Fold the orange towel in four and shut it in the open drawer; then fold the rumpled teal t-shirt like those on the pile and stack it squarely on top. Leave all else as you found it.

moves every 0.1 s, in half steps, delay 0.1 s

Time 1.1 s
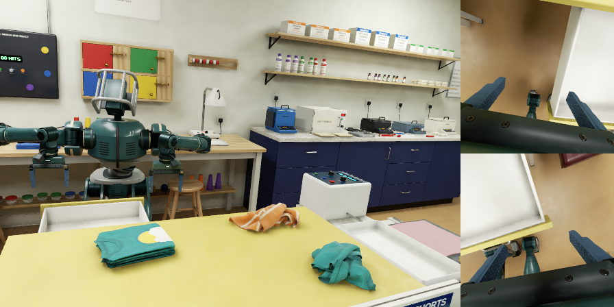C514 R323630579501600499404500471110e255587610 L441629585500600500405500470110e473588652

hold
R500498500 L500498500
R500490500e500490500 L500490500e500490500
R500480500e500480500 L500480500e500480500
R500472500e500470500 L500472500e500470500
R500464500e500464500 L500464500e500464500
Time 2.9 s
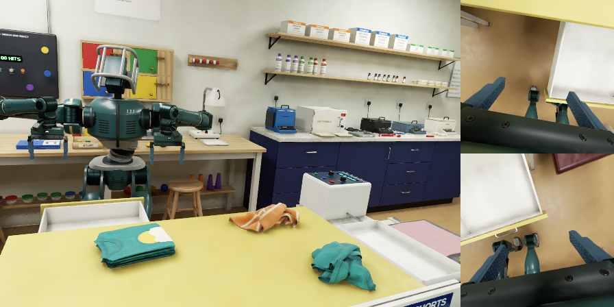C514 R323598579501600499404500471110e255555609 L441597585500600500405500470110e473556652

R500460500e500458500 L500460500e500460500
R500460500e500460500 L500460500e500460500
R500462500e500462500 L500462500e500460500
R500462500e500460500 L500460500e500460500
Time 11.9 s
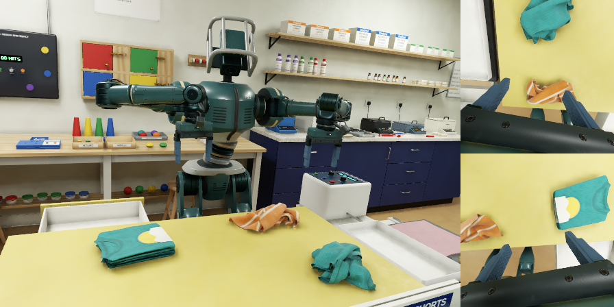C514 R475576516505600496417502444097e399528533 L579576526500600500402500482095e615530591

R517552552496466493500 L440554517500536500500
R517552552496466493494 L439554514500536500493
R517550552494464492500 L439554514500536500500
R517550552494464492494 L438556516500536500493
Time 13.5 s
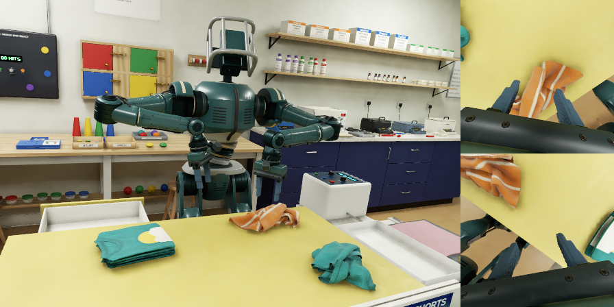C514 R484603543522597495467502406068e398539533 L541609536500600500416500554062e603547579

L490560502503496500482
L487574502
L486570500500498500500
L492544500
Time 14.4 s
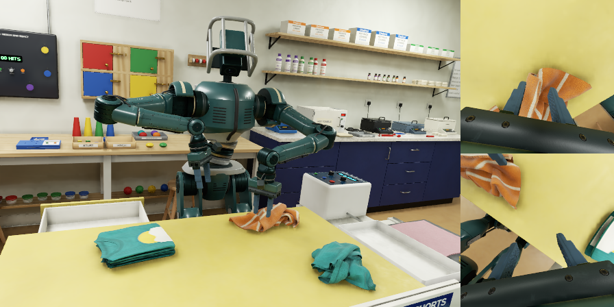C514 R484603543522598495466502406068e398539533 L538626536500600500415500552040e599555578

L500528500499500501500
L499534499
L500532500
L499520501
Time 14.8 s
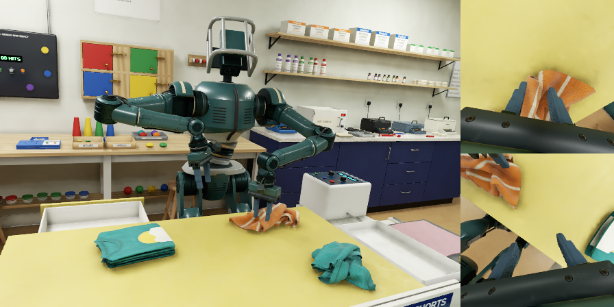C514 R484603543522598495466502406068e398539533 L538632536500600500414500551037e598559579

hold
hold
hold
L500500500500500500463
hold
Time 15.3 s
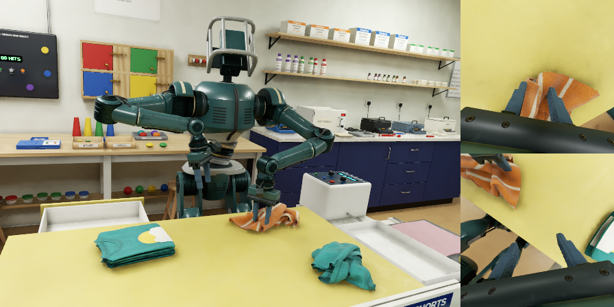C514 R484603543522598495466502406068e398539533 L538634536500600500414500552036e598559579

hold
hold
hold
hold
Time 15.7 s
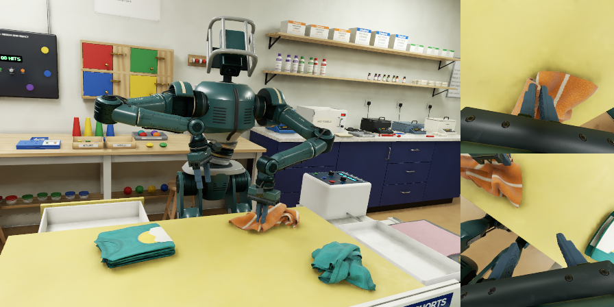C514 R484603543522598495466502406068e398539533 L538634537500600500414500552003e598559579

hold
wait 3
R503504500499500501497 L506496500
R507508501500498503500 L513492501
R513516501 L527486504500502500500
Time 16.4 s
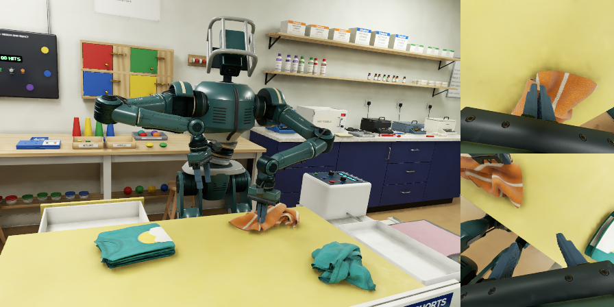C514 R484604543521598494467502406065e400540532 L539633537500600500414500552003e599559579

R518522501500498503500 L536480506500504500500
R523526502500496506500 L540476508500504500500
R524526501500496506500 L543476508501504499500
R524526501500496506500 L545476507501506499500
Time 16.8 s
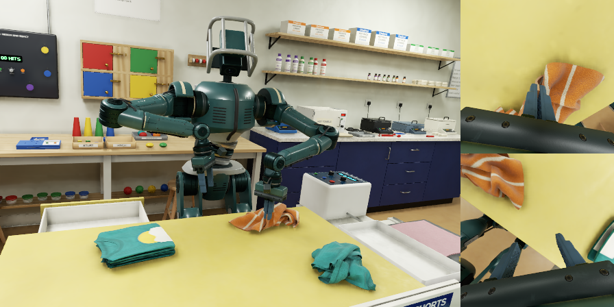C514 R489609543518598495469501405065e408542527 L547629538499600500415500553003e605555583

R523526502 L543474508
R523524502500498503500 L541476506500504500500
R521524501499496504500 L538478506500504500500
R516518501 L528484505500504500500
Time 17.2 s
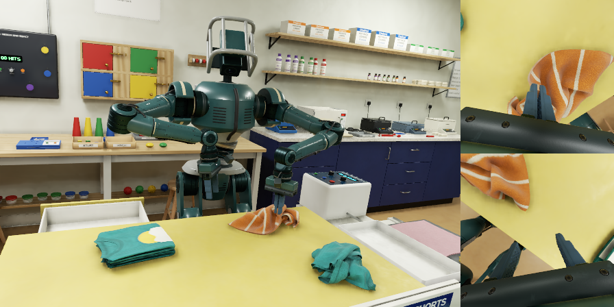C514 R494614543515599496471500404065e416546524 L556623539500600500417500556003e611551589

R510510501500498503500 L518490504
hold
hold
R500500500
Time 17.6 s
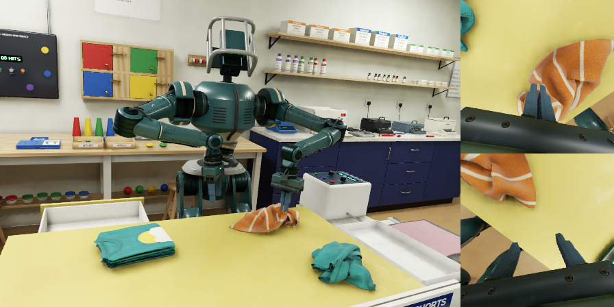C514 R495616544513599496472499404065e418547523 L559621540500600500418500557003e613550590

hold
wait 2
R511504497501498501500
R524508492502492504496
R541516489500484506500
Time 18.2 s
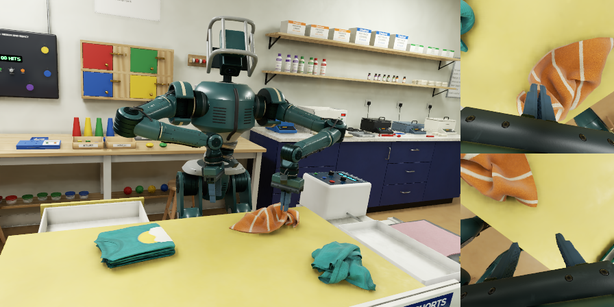C514 R497617543512599496474500404063e421547522 L559621540500600500418500557003e613550590

R553526485502480507496
R555534486502478510500
R551540488502476510496
R545544490502474510500
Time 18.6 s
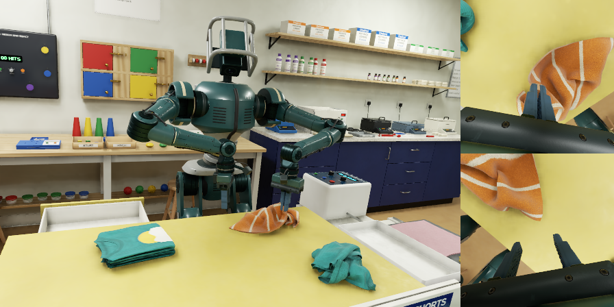C514 R508623540506600499489499401053e437550519 L559621540500600500418500557003e613550590

R539548493502476510500
R531552496502482507500
R524552498500486503500
R514542500499490499500
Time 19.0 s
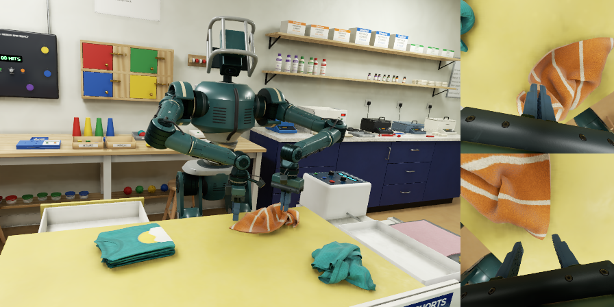C514 R516634539500600501505501400053e448556519 L559621540500600500418500557003e613550590

R507528501500496497497
R503514500500498500497
R501504499500500500500
hold
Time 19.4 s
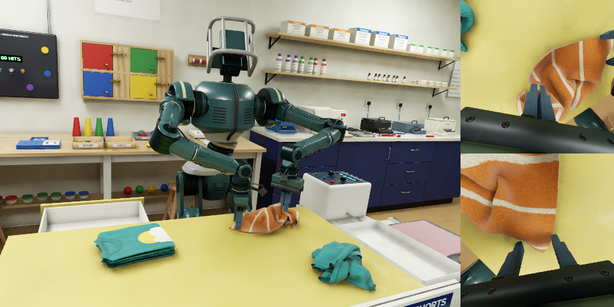C514 R518639539500600501509501400050e450558520 L559621540500600500418500557003e613550590

hold
hold
hold
R497504500
R494514497
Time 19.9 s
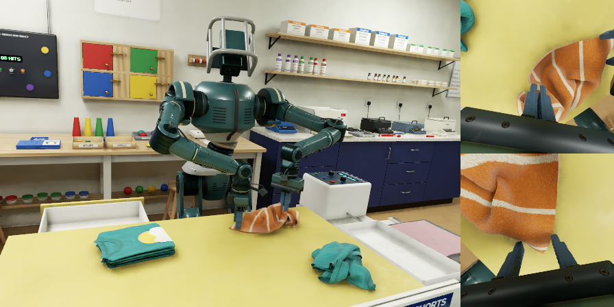C514 R518639539500600501508500400050e449558520 L559621540500600500418500557003e613550590

R494518497
R497510500
R499504501
R500504500
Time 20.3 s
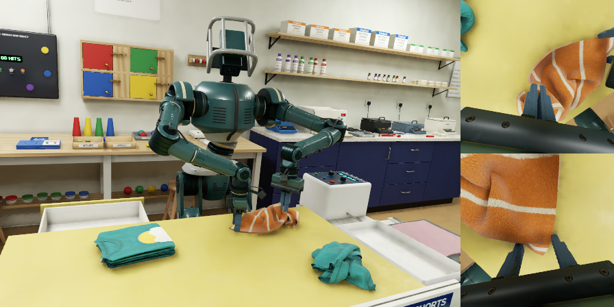C514 R517642539500600500508500400050e449559520 L559621540500600500418500557003e613550590

R500504500
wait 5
R500504500500500500490
R500504500500500500490
R499504501
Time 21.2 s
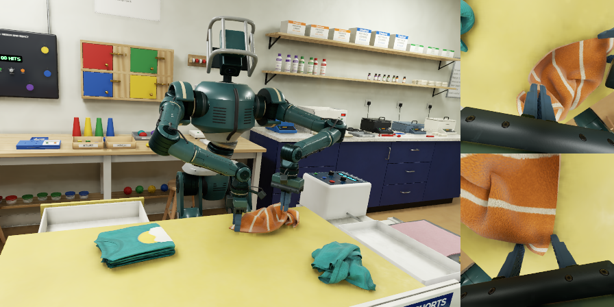C514 R517642538501600500508500400040e449559520 L559621540500600500418500557003e613550590

hold
R499502501501500501490
R499504501501500501490
hold
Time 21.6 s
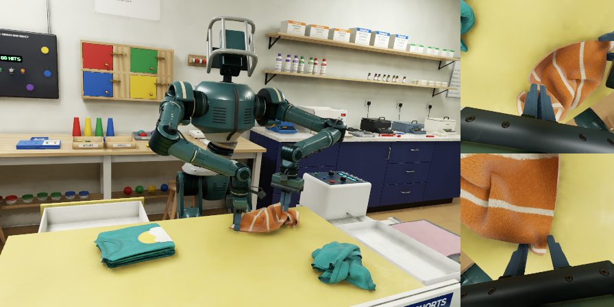C514 R517642538500600500508500400030e449559520 L559621540500600500418500557003e613550590

R500504500500500500503
R500502500500500500492
R499504501500500500490
R500504500500500500490
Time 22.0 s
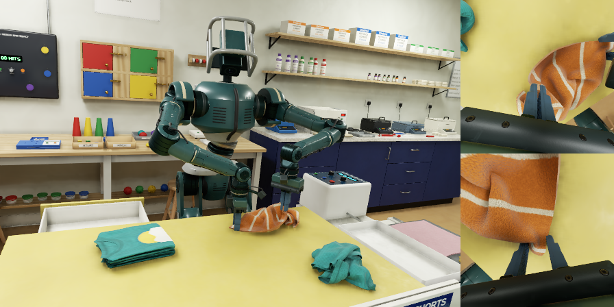C514 R517642538501600500508500400028e449559520 L559621540500600500418500557003e613550590

hold
R500504500501500501503
hold
R499502501500500500490
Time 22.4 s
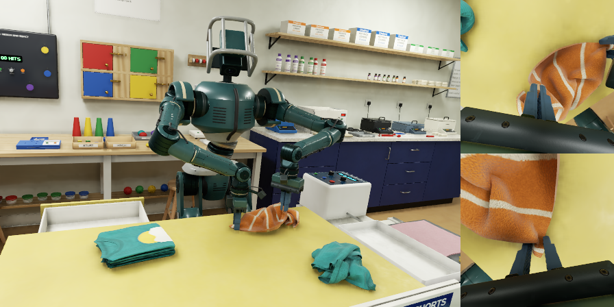C514 R517642538501600500508500400024e449559520 L559621540500600500418500557003e613550590

R499504501500500500490
R500504500500500500490
hold
R500504500500500500492
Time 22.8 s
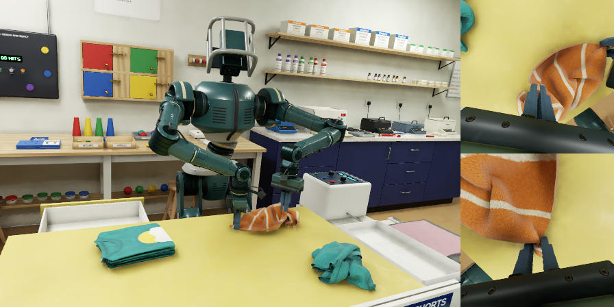C514 R517642539501600500508500400015e449559520 L559621540500600500418500557003e613550590

R500504500501500501492
hold
R499504501500498500503
R499504501500500500495
